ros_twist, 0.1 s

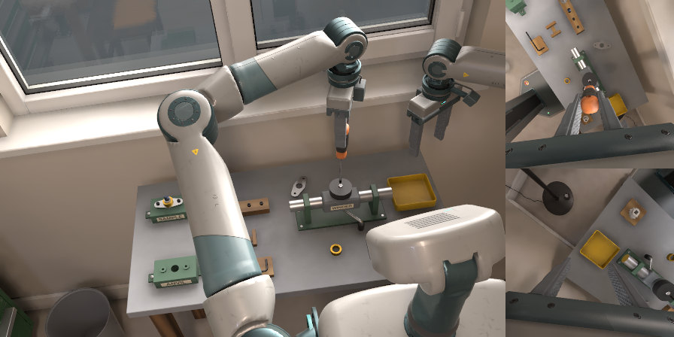R 642 -217 182, 0 0 -100, -50 87 0, 80. L 586 13 306, 0 0 -100, 93 -36 0, 31. Base. Camera -235 191 1151, 67 3 -74, -8 -99 -11

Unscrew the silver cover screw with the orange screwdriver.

right_twist: {linear: {x: 0.000, y: 0.000, z: 0.000}, angular: {x: 0.00, y: 0.00, z: 0.00}}
right_gripper: {position: 0.080}
left_twist: {linear: {x: -0.006, y: 0.007, z: 0.000}, angular: {x: -0.04, y: -0.01, z: -1.94}}
left_gripper: {position: 0.022}
cmd_vel: {linear: {x: 0.000, y: 0.000}, angular: {z: 0.00}}
